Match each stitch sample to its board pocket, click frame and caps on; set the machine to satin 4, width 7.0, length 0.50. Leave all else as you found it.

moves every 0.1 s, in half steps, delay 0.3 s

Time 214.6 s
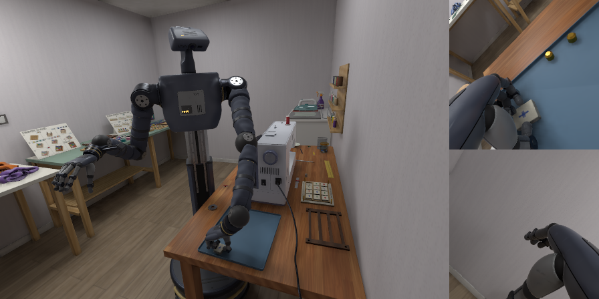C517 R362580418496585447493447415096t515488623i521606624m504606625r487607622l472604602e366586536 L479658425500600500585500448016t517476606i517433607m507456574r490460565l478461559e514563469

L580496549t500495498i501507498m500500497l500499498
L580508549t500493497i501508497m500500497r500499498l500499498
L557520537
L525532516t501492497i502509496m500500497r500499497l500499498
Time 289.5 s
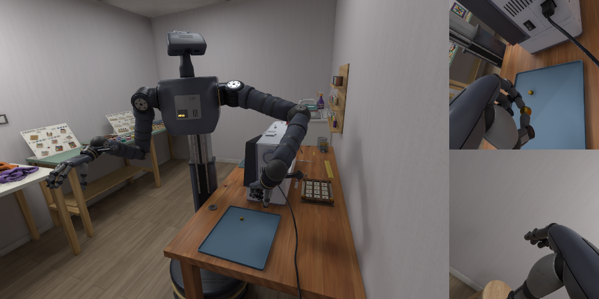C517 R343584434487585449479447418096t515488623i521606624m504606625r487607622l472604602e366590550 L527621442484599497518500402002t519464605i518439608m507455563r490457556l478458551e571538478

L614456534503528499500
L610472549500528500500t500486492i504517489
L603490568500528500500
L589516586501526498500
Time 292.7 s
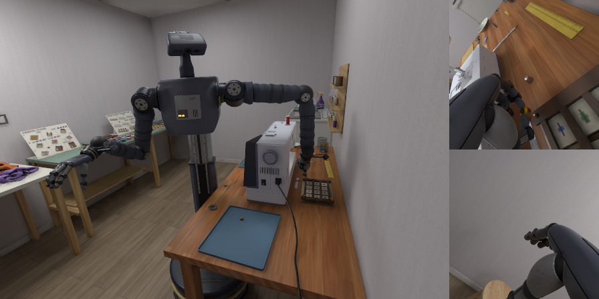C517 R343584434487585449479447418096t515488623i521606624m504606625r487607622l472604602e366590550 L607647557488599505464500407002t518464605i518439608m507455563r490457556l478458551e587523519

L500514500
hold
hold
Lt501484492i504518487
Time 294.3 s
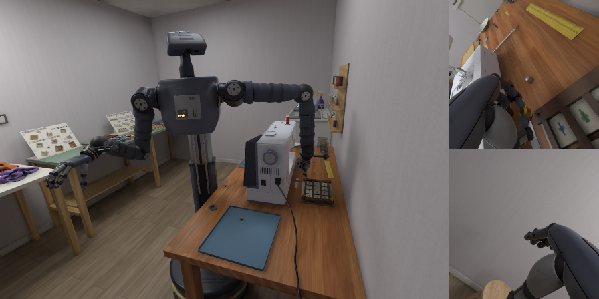C517 R343584434487585449479447418096t515488623i521606624m504606625r487607622l472604602e366590550 L608645557488599505464500407003t517465605i518440607m507455563r490457556l478458551e588520520

L496510500
L494522499
L496526500
L499520502502500501500
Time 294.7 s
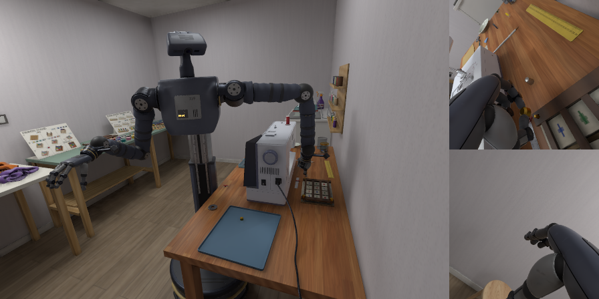C517 R343584434487585449479447418096t515488623i521606624m504606625r487607622l472604602e366590550 L608645557488599505464500407003t517465605i518440607m507455563r490457556l478458551e588520520

L502514501
L500512500
L500508500
hold
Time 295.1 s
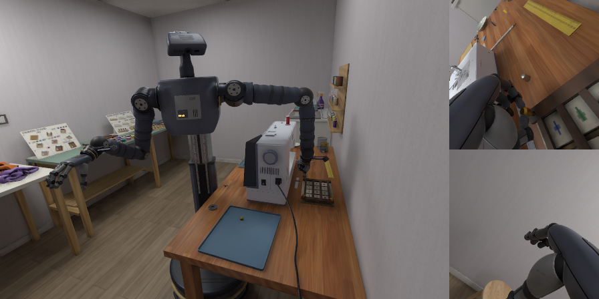C517 R343584434487585449479447418096t515488623i521606624m504606625r487607622l472604602e366590550 L607649557487599505464500407003t517465605i518440607m507455563r490457556l478458551e587525518

hold
hold
L500504500
L500510500
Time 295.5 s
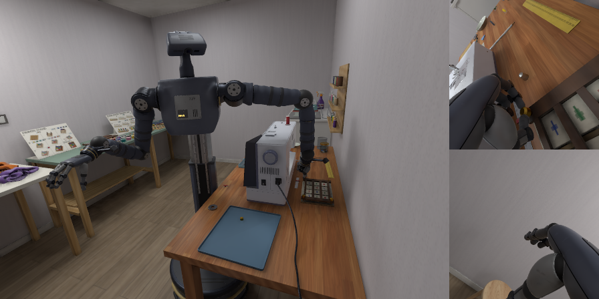C517 R343584434487585449479447418096t515488623i521606624m504606625r487607622l472604602e366590550 L607651557487599505464500407003t517465605i518440607m507455563r490457556l478458551e587527517

L500512500
L500510500
L498512499t503482490
L498514499e498510504
Lt503481490i504519487
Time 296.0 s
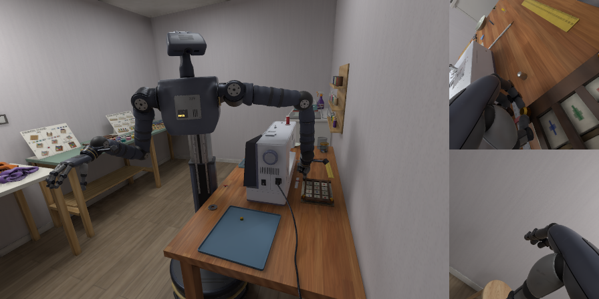C517 R342584434487585449479447418096t515488623i521606624m504606625r487607622l472604602e366590550 L608652557487599506464501407003t517465605i518440607m507455563r490457556l478458551e586529516

hold
L500506500t504479489i504520486
L498500499
L498498499
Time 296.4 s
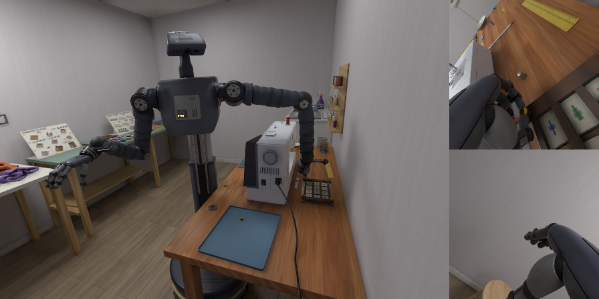C517 R342585434487585449479447418096t515488623i521606624m504606625r487607622l472604602e366590550 L607653557488599506464501407003t517466605i519440606m507455563r490457556l478458551e586530517

hold
hold
hold
L500500500t502490495i502511494
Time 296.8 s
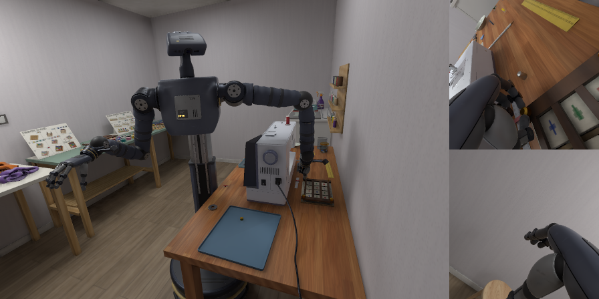C517 R343584434487585449479447418096t515488623i521606624m504606625r487607622l472604602e366590550 L607653557487599505463500407003t517465605i519440606m507455563r490457556l478458551e586529517

Lt500501500i500501500
Lt500502500i500499500
Lt499503500i499497500
Lt499504502i499496500
Lt500507502i499494500m500501503r500501502l500501501
Lt500506501m500501506r500502506l500500503
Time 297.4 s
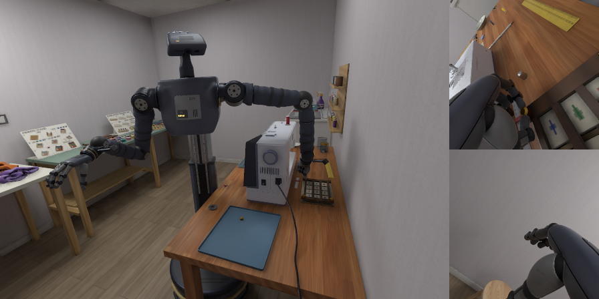C517 R343584434487585449479447418096t515488623i521606624m504606625r487607622l472604602e366590550 L607653557487599506464500407005t518467606i519439607m507455563r490457556l478458551e586529517

Lm500500506l500501503
Lt500501499i499499501m500500506r500500503l501502506
Li499499501m500500505r500500505
L500488500l500500503
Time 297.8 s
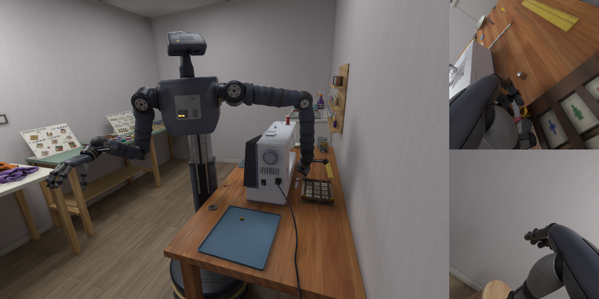C517 R343584434487585449479447418096t515488623i521606624m504606625r487607622l472604602e366590550 L607653557487599505464500407014t517474607i518433607m507456566r490459558l478459552e586529517

L500464500m500500502r500501503l500500502
L494446482r500500502
L485438454r500500501
L475444422
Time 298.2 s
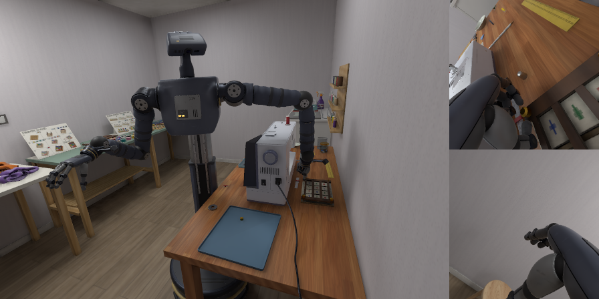C517 R343584434487585449479447418096t515488623i521606624m504606625r487607622l472604602e366590550 L607651557487599505464500407016t517475606i517432608m507456573r490460565l478460558e587525518

L467458394
L462472379499500502500
L462476375
L462476375
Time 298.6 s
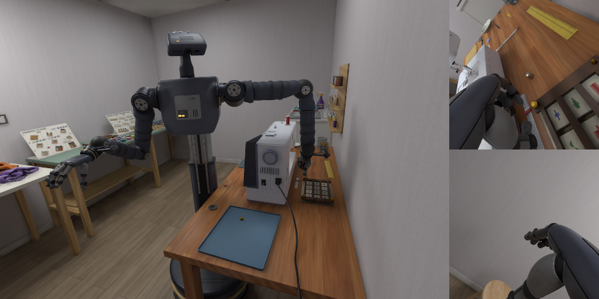C517 R343584434487585449479447418096t515488623i521606624m504606625r487607622l472604602e366590550 L605640548488599505464501407016t517475606i517432608m507456574r490460566l478461559e588514522

L460476376
L460476376
L460474376500502500500
L458474375500504500500
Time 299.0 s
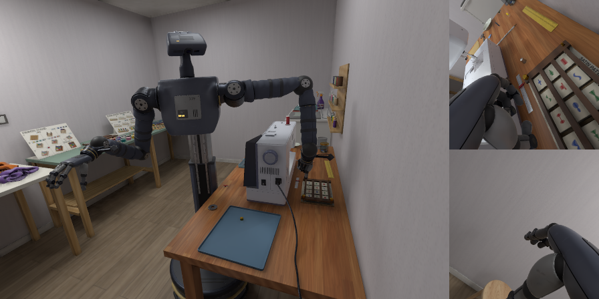C517 R343584434487585449479447418096t515488623i521606624m504606625r487607622l472604602e366590550 L596633519487599505464500407016t517475606i517432608m507456574r490460566l478461559e588513522

L458474375500506500500
L457474377500508500500
L454474378498510499500
L454474378498510499500e484542436
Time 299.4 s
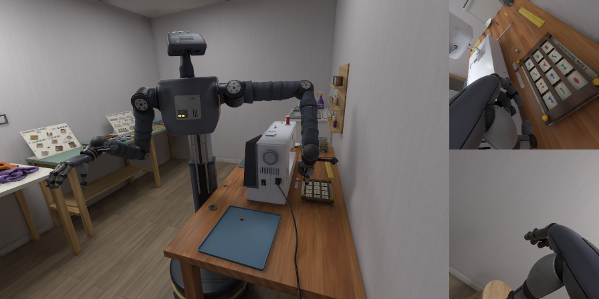C517 R343584434487585449479447418096t515488623i521606624m504606625r487607622l472604602e366590550 L588627493487599506462500408016t517475606i517432608m507456574r490460566l478461559e587520515

L454472378500512500500e477540423
L454472378500514500500
L453472380499516497500
L447474386497520497500
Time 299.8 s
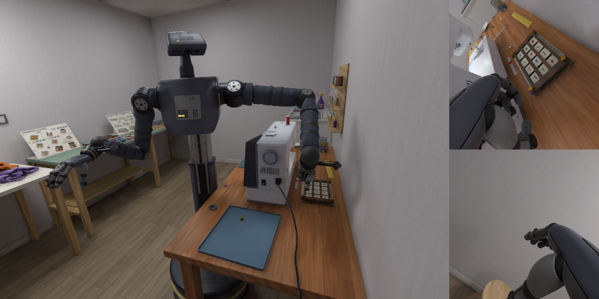C517 R343584434487585449479447418096t515488623i521606624m504606625r487607622l472604602e366590550 L579621467488599506455500410016t517475606i517432608m507456574r490460566l478461559e584529502

L434478391497528497500
L415492414497540497500
L396510449497554497500
L387528495495562496500
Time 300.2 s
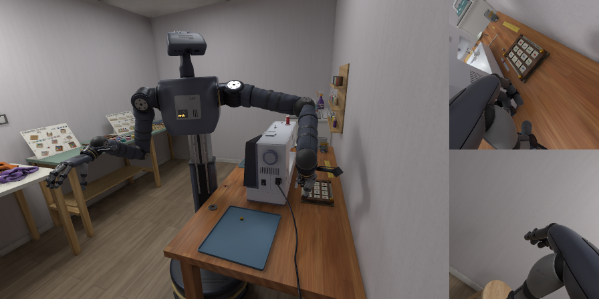C517 R343584434487585449479447418096t515488623i521606624m504606625r487607622l472604602e366590550 L568615442490599507444500417016t517475606i517432608m507456574r490460566l478461559e576536485

L391540536494562498500
L401548564494560498500
L408552578494558499500
L411554581496558500500
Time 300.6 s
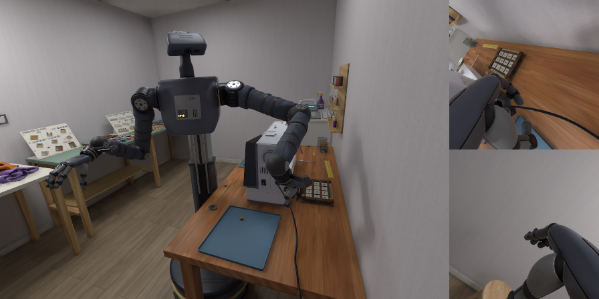C517 R342585434487585449479447418096t515488623i521606624m504606625r487607622l472604602e366590550 L547619434496600507416501446016t517475606i517432608m507456574r490460566l478461559e568541476

L411552581496556500500
L411552581496556500500e460542483
L410552583496554500500e443532460
L418556576495552502500e432534456
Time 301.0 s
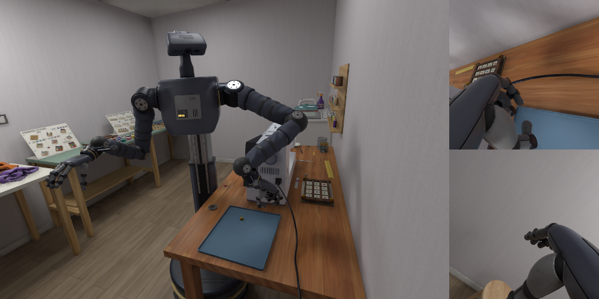C517 R343584434487585449479447418096t515488623i521606624m504606625r487607622l472604602e366590550 L527630450500600505401500487016t517475606i517432608m507456574r490460566l478461559e564550476

L430564566497546503500e431548473
L451568549497532501500
L476564525500516500500
L492548508
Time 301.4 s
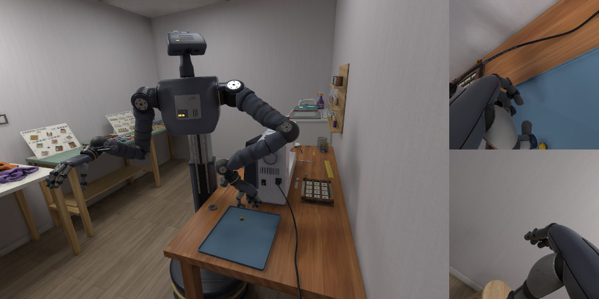C517 R343585434487585449479447418096t515488623i521606624m504606625r487607622l472604602e366590550 L508641466500600501403500526016t517475606i517432608m507456574r490460566l478461559e551558469

L500522500
hold
hold
hold
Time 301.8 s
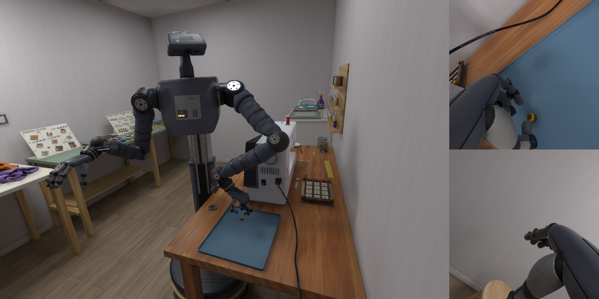C517 R343584434487585449479447418096t515488623i521606624m504606625r487607622l472604602e366590550 L503653471500600500407500537016t517475606i517432608m507456574r490460566l478461559e545564469

L505514504
L508528508497500501500
L506530507
L501522503
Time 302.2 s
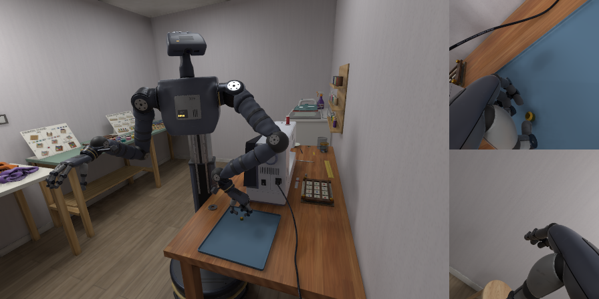C517 R343584434487585449479447418096t515488623i521606624m504606625r487607622l472604602e366590550 L504654471500600501407500536016t517475606i517432608m507456574r490460566l478461559e545565470

L500514500
L500508500
hold
hold
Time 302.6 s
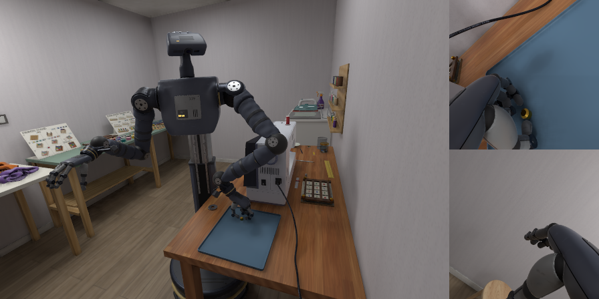C517 R343584434487585449479447418096t515488623i521606624m504606625r487607622l472604602e366590550 L504659472500600499407500536016t517475606i517432608m507456574r490460566l478461559e544567471

L500500500
hold
Lt501496500i501504500
Lt500489500i501511500
Lt501494498i501506498m500500499r500500499
Lt500501500i500502500m500500501r501500500
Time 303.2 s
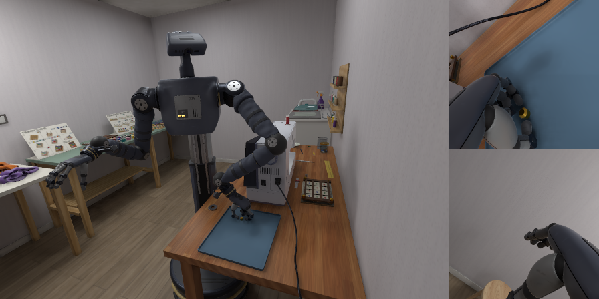C517 R343584434487585449479447418096t515488623i521606624m504606625r487607622l472604602e366590550 L505660472500600499407500536016t517474606i517432608m507456574r490460566l478461559e544567471

Lt500502499i501504498
Lt501491496i503513494m500500498r500500498l501500498
Lt502480489i504521487r499500497
Lt503478487i504520486m500500497l501500497
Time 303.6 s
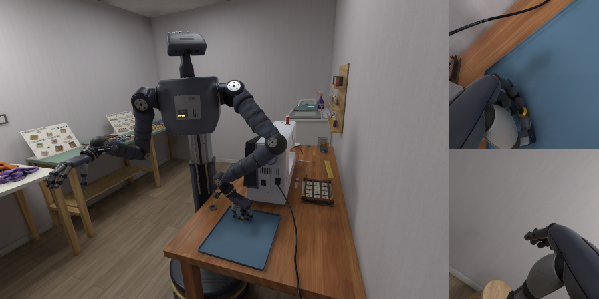C517 R343584434487585449479447418096t515488623i521606624m504606625r487607622l472604602e366590550 L505660472500600499407500536007t518470606i518439607m507456574r491460566l478461559e544567471

L500496500t503477487i503522486m500500497r500500497
L500476500t504478487m500500497r500500497l501500498
L503452499t503480488i504521486m500500497l500500498
L513426495500494500500t503482489i504519487m500500497r500500497l500500498
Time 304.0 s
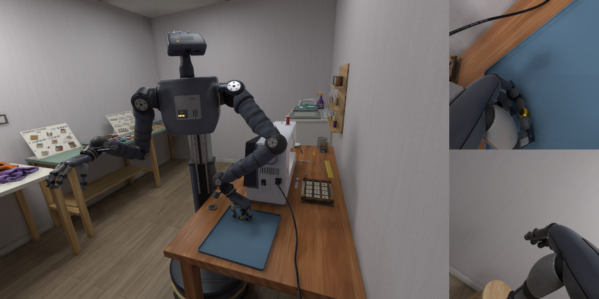C517 R343584434487585449479447418096t515488623i521606624m504606625r487607622l472604602e366590550 L504660472500600499407500536003t517467606i519442607m507456571r490460563l479461556e544567471

L530410491500488500500t503485491i504517489m500500497l500500498
L559410480500478500500t503487492i503515490m500500497r500499497l500499498
L586420472500470500500t502489493i503514492m500500497l500499498
L601426467501464498500t502490494i503512493r500499498
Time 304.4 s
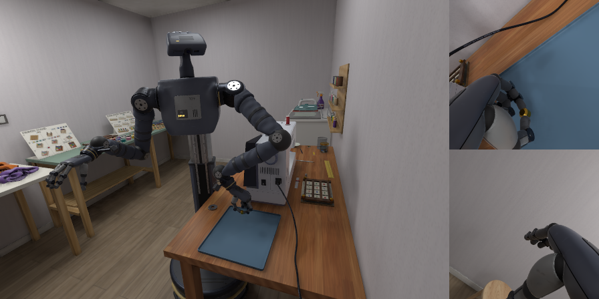C517 R343584434487585449479447418096t515488623i521606624m504606625r487607622l472604602e366590550 L507645471500600499405500533003t517467607i518442608m507456567r490460559l479460554e551560470

L604430466500462500500t501491494m500499498r500499499l500499499
L604430466500460500500r500499499l500499499
L604430466500460500500t501492495
L602430465500462500500t502492495r499499499
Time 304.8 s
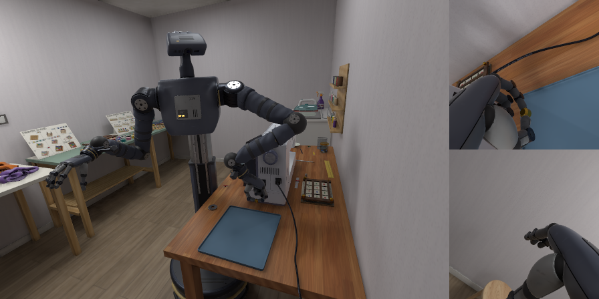C517 R343584434487585449479447418096t515488623i521606624m504606625r487607622l472604602e366590550 L527629464500600499400500508003t518467606i524442608m507456564r490459557l478459552e569543478

L604432466501462498500i495511493
L607436474501460498500t503492495r500499499
L610444486500460500500
L613468516500460500500i502511494
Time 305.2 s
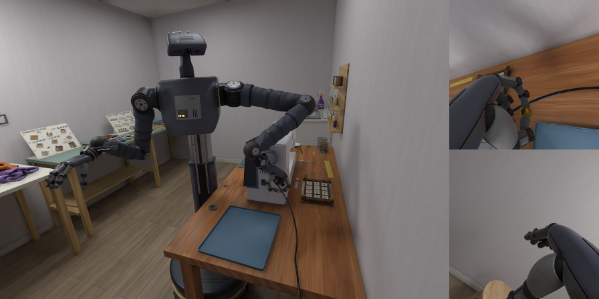C517 R343584434487585449479447418096t515488623i521606624m504606625r487607622l472604602e366590550 L549614457500600499402500479003t517467606i524442608m507455563r490458556l478458551e581528493

L609494545501464498500
L596520571501470498500t500493496i502510494
L581538589500478500500
L574546597500482500500
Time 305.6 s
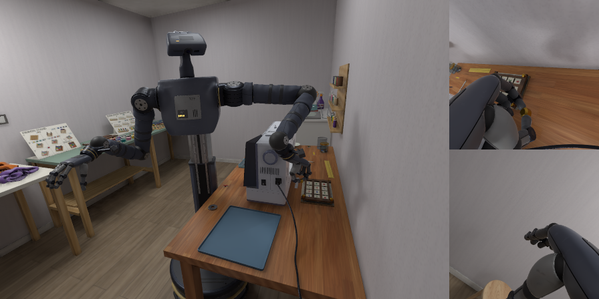C517 R343584434487585449479447418096t515488623i521606624m504606625r487607622l472604602e366590550 L570607459500600500411499455004t519467607i519442608m507455563r490457556l478458551e585522504

L571544598499486497500t501492495i502511493
L571542598499490497500
L573540599500494500500e499478552
L573536599500496500500e497480547
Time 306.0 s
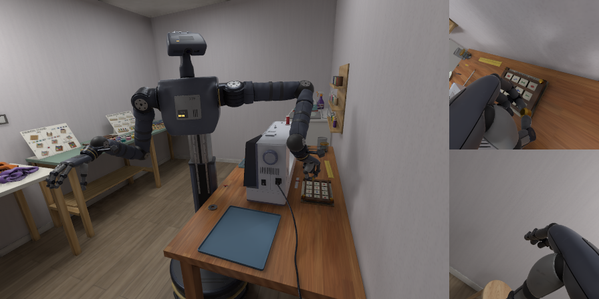C517 R343584434487585449479447418096t515488623i521606624m504606625r487607622l472604602e366590550 L588614477500600500419500441004t519467607i519442608m507455563r490457556l478458551e588517519

L573534599500498500500t500491495i500512492e496480544
L575532600
L577532598
L577532598t501490495
